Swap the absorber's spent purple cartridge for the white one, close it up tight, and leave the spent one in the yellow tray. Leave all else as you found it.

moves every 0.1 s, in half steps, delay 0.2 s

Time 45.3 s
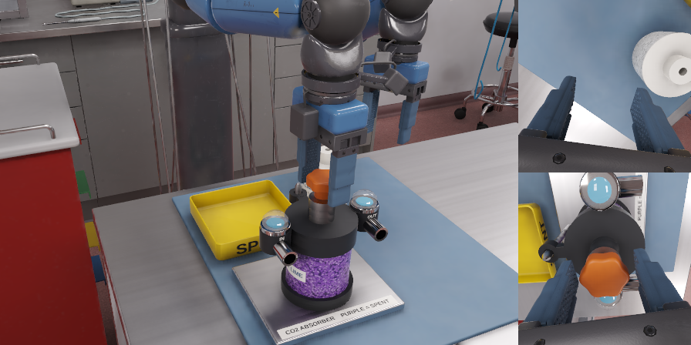C529 R521594404500600500539500408059e475538470 L554602462494599490422502563058e539569541

R500500500
hold
R500500500500500500500
hold
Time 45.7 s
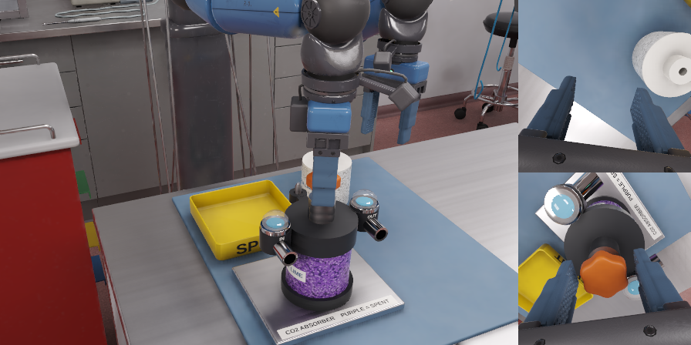C529 R521594404500600500489500401059e475538470 L554602462494599490422502563058e539569541

R499500502500500500469
R499500502
hold
R500498500
hold
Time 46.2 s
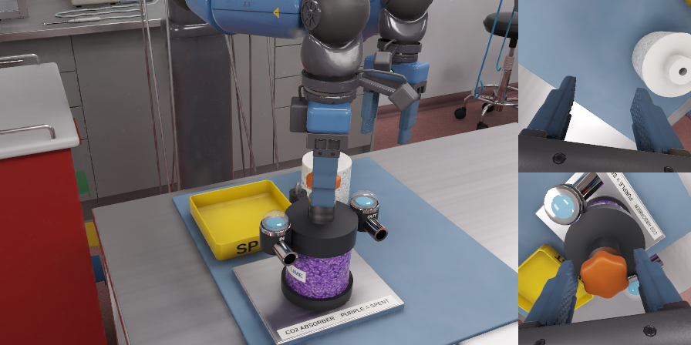C529 R521594404500600500489500401054e475538470 L554602462494599490422502563058e539569541

hold
R500498500500492500500
R500498500500452500500
R500498500500408500500
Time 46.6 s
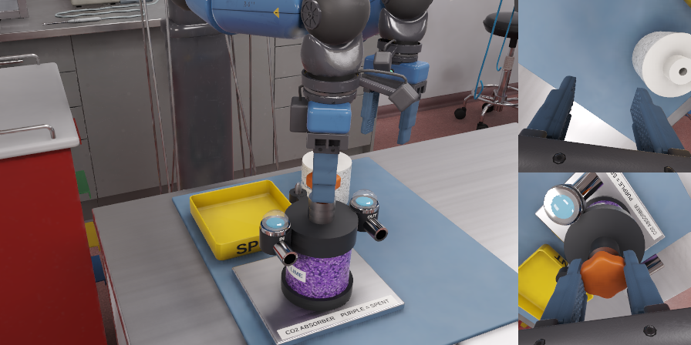C529 R521594404500600500489500401039e475538470 L554602462494599490422502563058e539569541

R500498500500390500500
R500498500500386500500
R500498500500386500500
R500498500500388500500
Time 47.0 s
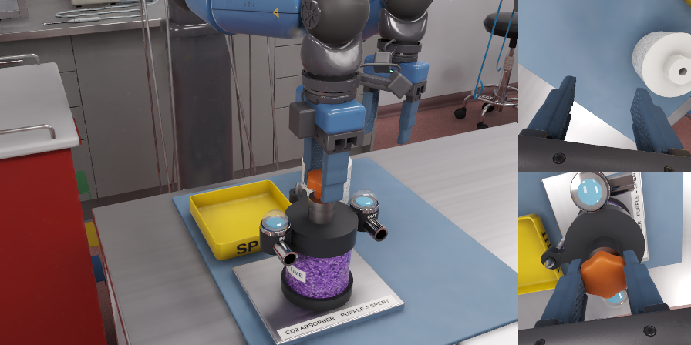C529 R521594404500600500546500411039e475538470 L554602462494599490422502563058e539569541

R500498500500386500500
R500498500500386500500
R500498500500386500500
R500498500500386500500
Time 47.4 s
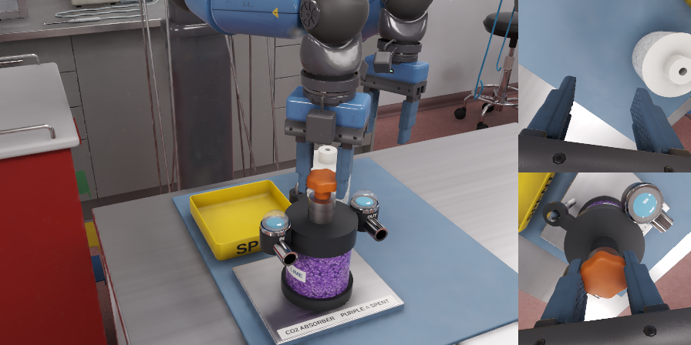C529 R521594404500600500598500478039e475538470 L554602462494599490422502563058e539569541

R500498500499386502500
R500498500499386502500
R500498500499386502500
R500498500499388502500
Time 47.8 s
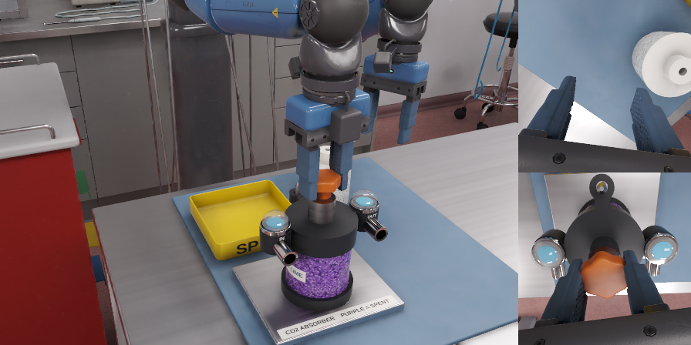C529 R521594404500600500579500561039e475538470 L554602462494599490422502563058e539569541

R500498500499388502500
R500498500500386500500
R500498500500386500500
R500498500498386499500
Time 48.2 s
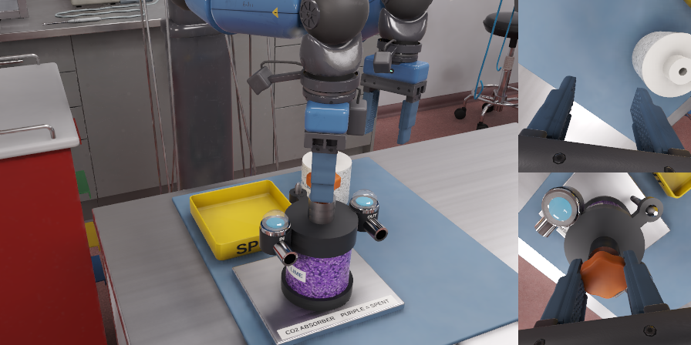C529 R521594404500600500505500600039e475538469 L554602462494599490422502563058e539569541

R500498500498386499500
R500498500500386500500
R500498500500386500500
R500498500498386499500
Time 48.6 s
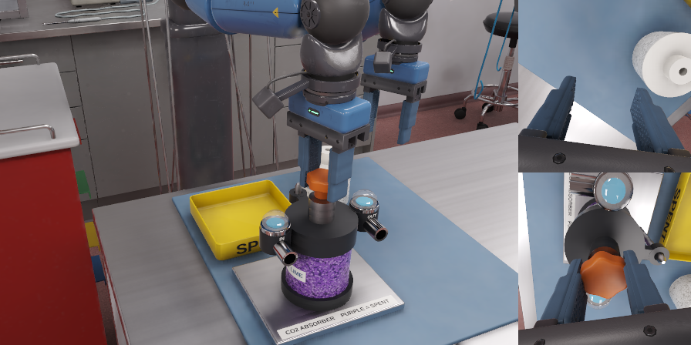C529 R521594404500600500427500568039e475538469 L554602462494599490422502563058e539569541

R500498500498386499500
R500498500500394500500
R500498500500434500500
hold
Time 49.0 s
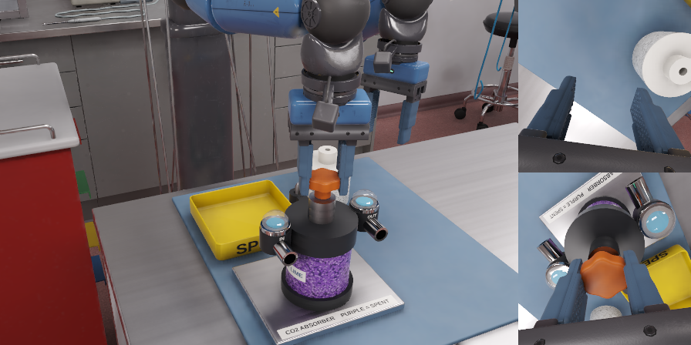C529 R521594404500600500401500487039e475538469 L554602462494599490422502563058e539569541

hold
hold
hold
R500498500498500499519
hold
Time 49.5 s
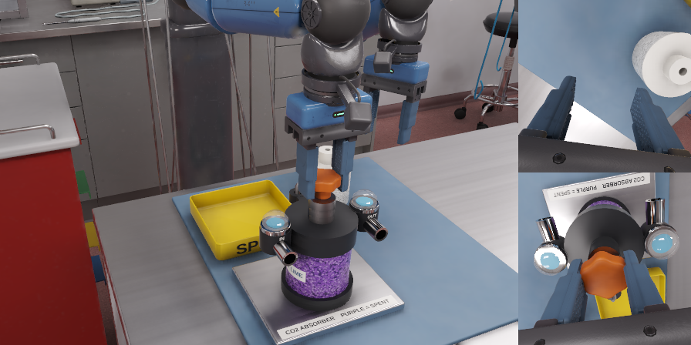C529 R521594404500600500409500460039e475538469 L554602462494599490422502563058e539569541

R500498500500502500500
R499498502500510500500
R499500502500548500500
R499502502500590500500
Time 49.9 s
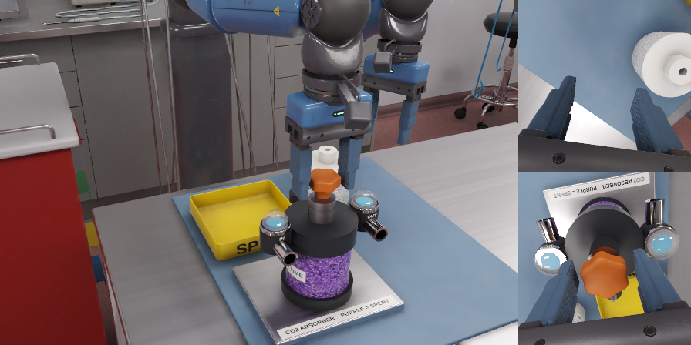C529 R521594404500600500408500461058e475538469 L554602462494599490422502563058e539569541

R500500500498608499500
R500500500498612499500
R500500500500614500500
R500498500500614500500
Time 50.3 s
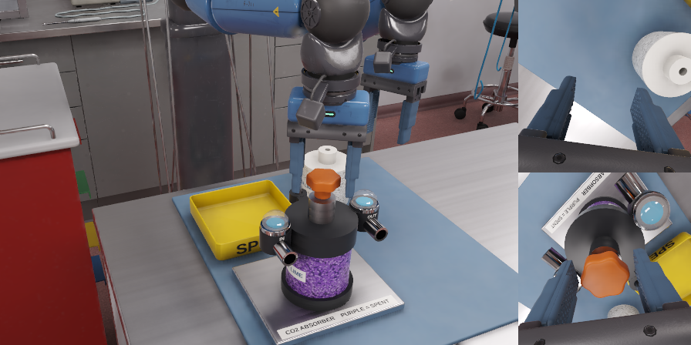C529 R521594404500600500404500527058e475538470 L554602462494599490422502563058e539569541

R500498500500614500500
R499500502500612500500
R499500502500612500500
R499500502500614500500
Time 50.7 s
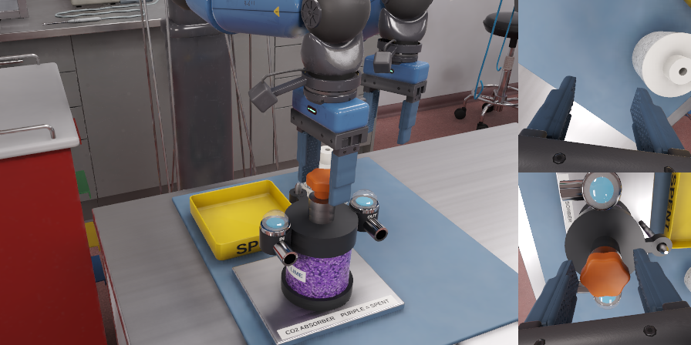C529 R521594404500600500459500591058e475538470 L554602462494599490422502563058e539569541

R500498500500614500500
R500498500500614500500
R500500500500614500500
R498500499500614500500
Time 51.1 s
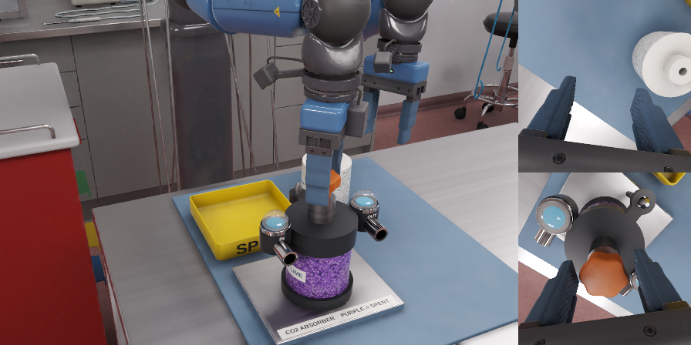C529 R521594404499600500543500590058e475538470 L554602462494599490422502563058e539569541

R498498499498612499500
R499498502498612499500
R499500502501614498500
R500500500501614498500
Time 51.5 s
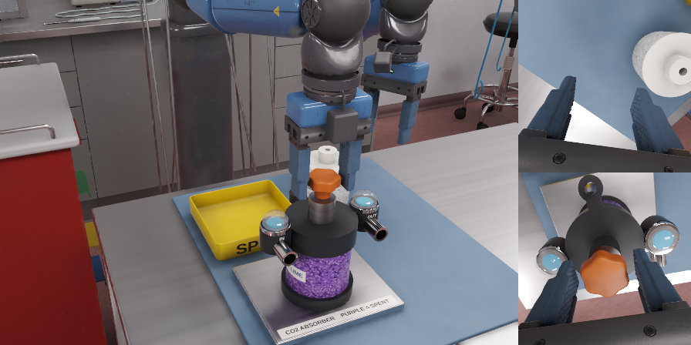C529 R521594404499600500597501525058e475538469 L554602462494599490422502563058e539569541

R500500500500612500500
R500498500500614500500
R500498500500614500500
R500500500500612500500
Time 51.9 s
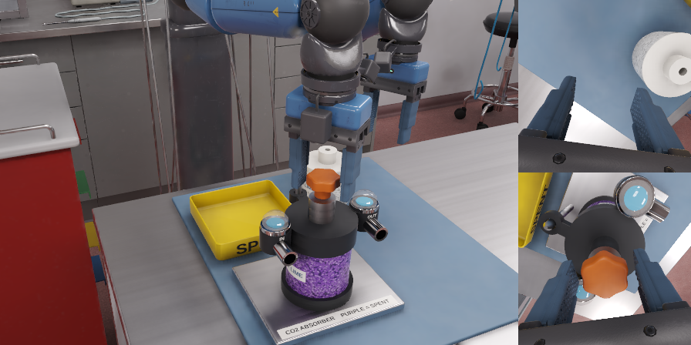C529 R521594404500600500581500442058e475538470 L554602462494599490422502563058e539569541

R499500502500614500500
R499498502500606500500
R500500500500566500500
R500500500
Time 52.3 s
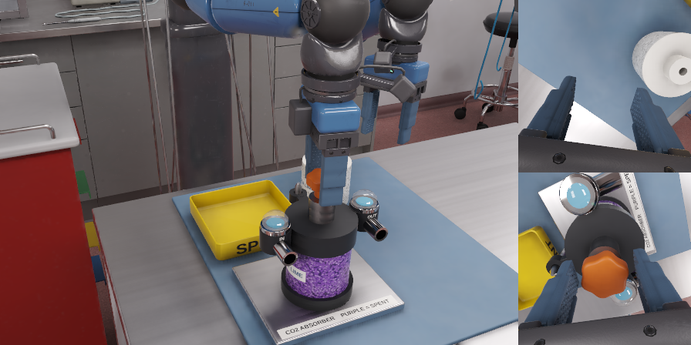C529 R521594404500600500508500400058e475538469 L554602462494599490422502563058e539569541

hold
hold
R500498500500500500470
hold
hold
